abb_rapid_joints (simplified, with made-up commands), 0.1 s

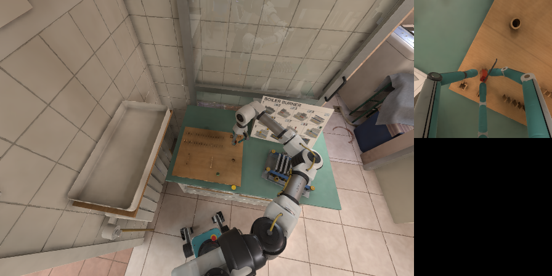R joints 81 66 -69 86 -98 95 139, 570 -403 56, 0 0 -100, 51 86 0, 25, tips 0 -19 200, 17 9 200, -16 9 199. Torso joints 240. Base. Camera 164 -35 987, 47 -18 -86, -36 -93 0
MoveAbsJ [81.4,66.0,-69.3,85.9,-97.5,94.9,138.9], v10, fine, tool0;
g_MoveTo 24.6;
Set_thumb [0.0,-18.7,199.5];
Set_index [16.7,9.1,199.8];
Set_middle [-16.0,9.0,199.0];
Set_torso [240.5];
Set_base [0.0,0.0,0.0];

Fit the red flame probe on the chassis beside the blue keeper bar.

g_MoveTo 23.6;
Set_thumb [0.0,-17.2,199.6];
Set_index [15.1,8.6,199.8];
Set_middle [-15.9,9.0,199.0];
Set_base [0.1,0.0,0.0];
